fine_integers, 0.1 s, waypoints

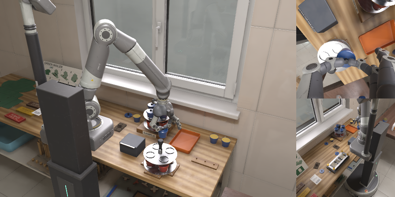R 317 -303 199, 1 -1 -100, 85 -52 1, 7, tips 0 -15 157, 30 95 176, 0 15 159, -30 95 176. Base. Camera -849 -876 1098, 76 44 -48, 49 -87 0
31713,-30275,19880,27297,15342,116,692,0,-1482,15660,3034,9526,17642,0,1540,15909,-3035,9517,17576,0,0,0

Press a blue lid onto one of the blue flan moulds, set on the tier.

28205,-28765,21029,26479,16837,34,0,0,-173,14896,3034,9657,17518,0,-672,14554,-3034,9524,17570,31,0,1
